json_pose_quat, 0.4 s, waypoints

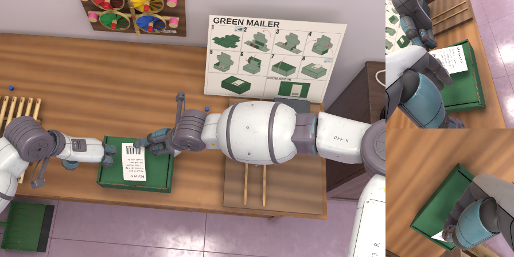R 602 184 998, -2 91 -40, 0 -40 -91, 0, tips 21 50 153, 25 65 154, 9 55 79. L 539 327 1019, -3 18 -98, -26 95 18, 72, tips 21 -12 154, 30 -104 155, 6 -104 155. Base. Camera 281 18 2100, 32 1 -95, 2 -100 0
{"right": {"position": [0.602, 0.184, 0.998], "rotation": [0.546, -0.838, -0.007, 0.008], "gripper": 0.000, "thumb": [0.021, 0.050, 0.153], "index": [0.025, 0.065, 0.154], "middle": [0.009, 0.055, 0.079]}, "left": {"position": [0.539, 0.327, 1.019], "rotation": [0.002, 0.131, -0.987, -0.093], "gripper": 0.072, "thumb": [0.021, -0.012, 0.154], "index": [0.030, -0.104, 0.155], "middle": [0.006, -0.104, 0.155]}, "base": [0.000, 0.000, 0.000]}

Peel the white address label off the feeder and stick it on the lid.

{"right": {"position": [0.602, 0.181, 0.998], "rotation": [0.554, -0.832, -0.016, -0.001], "thumb": [0.023, 0.059, 0.150], "index": [0.026, 0.058, 0.152]}, "left": {"position": [0.538, 0.321, 1.019], "rotation": [0.001, 0.131, -0.987, -0.093]}}
